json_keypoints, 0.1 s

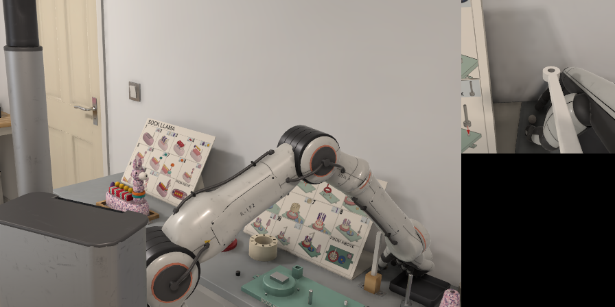R 769 -361 842, 41 44 -80, 77 -64 4, 21, tips 22 36 176, 22 96 178, 9 62 106, -14 57 94, -30 55 85. Base. Camera -608 -402 1552, 89 36 -29, 39 -92 3
{"arm": {"points": [720.0, -413.7, 938.0, 753.1, -347.3, 841.5, 785.0, -373.7, 843.2], "thumb": [21.7, 36.2, 176.4], "index": [21.5, 95.9, 178.0], "middle": [9.1, 61.9, 105.8], "ring": [-14.1, 57.0, 93.9], "little": [-30.1, 55.4, 85.0]}, "base": [0.0, 0.0, 0.000]}

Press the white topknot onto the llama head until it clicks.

{"arm": {"points": [719.8, -412.4, 935.4, 752.9, -345.5, 839.2, 784.5, -371.6, 840.7], "thumb": [21.6, 36.6, 176.4], "index": [20.9, 95.9, 178.0], "middle": [9.1, 61.8, 105.8], "ring": [-14.2, 57.1, 93.6], "little": [-30.4, 55.4, 85.1]}}
